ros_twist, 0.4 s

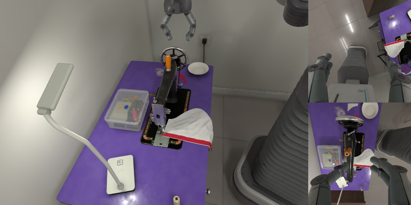R 244 -596 364, -1 4 -100, -50 86 3, 50, tips 0 -34 145, 12 33 147, -12 33 147. L 412 -51 492, 0 0 -100, 0 -100 0, 126, tips 0 75 145, 12 -74 147, -12 -74 147. Camera 820 -228 727, -50 -47 -72, -60 79 -10

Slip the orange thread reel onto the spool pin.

finished: true
